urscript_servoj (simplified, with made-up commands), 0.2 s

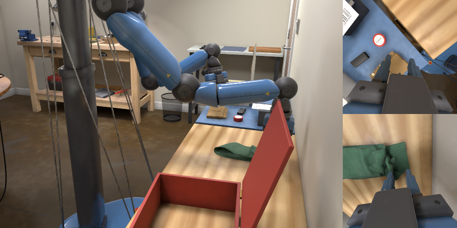R joints 6 37 62 1 -102 -78, 633 -268 50, -5 2 -100, 95 -30 -5, 30. L joints -3 7 117 12 -112 -60, 484 150 102, 18 -21 -96, -93 -36 -9, 43. Torso joints 666. Base. Camera 321 -1274 544, -4 94 -34, 100 4 0
right: servoj([0.1007, 0.6418, 1.0842, 0.0134, -1.7762, -1.3590])
right: rq_move(173)
left: servoj([-0.0533, 0.1187, 2.0341, 0.2141, -1.9536, -1.0549])
left: rq_move(137)
set_torso([0.666])
set_base([0.000, 0.000, 0.0000])

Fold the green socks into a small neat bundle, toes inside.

right: servoj([0.1206, 0.6688, 0.9899, 0.0227, -1.7467, -1.3872])
right: rq_move(172)
left: servoj([-0.0518, 0.1182, 2.0346, 0.2150, -1.9537, -1.0560])
set_base([0.000, 0.000, 0.0003])
